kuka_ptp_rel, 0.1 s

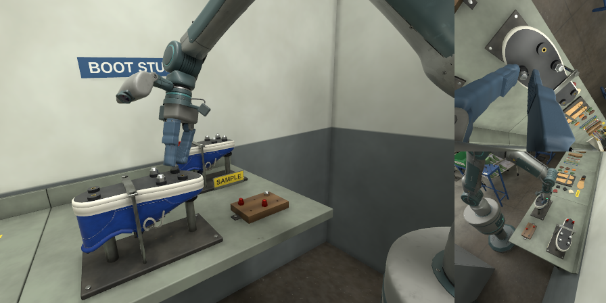R joints -10 31 88 21 65 -18, 590 175 201, -10 31 -95, -30 90 32, 20. Torso joints 135. Camera 88 420 353, 74 -63 -25, -66 -75 -7

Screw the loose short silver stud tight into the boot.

PTP_REL {A1 -0.65, A2 1.69, A3 -2.82, A4 -2.20, A5 3.95, A6 -10.67}
